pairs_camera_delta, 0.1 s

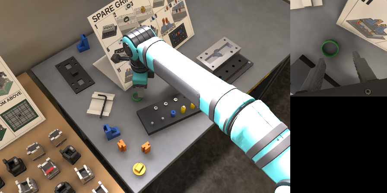R -14 -33 943, 0 54 84, 5 -84 54, 51. Camera 823, 0 -54 -84

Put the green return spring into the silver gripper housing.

position x=-12 y=+10 z=-6 rotation rx=-0.2 ry=-0.1 rz=+0.1
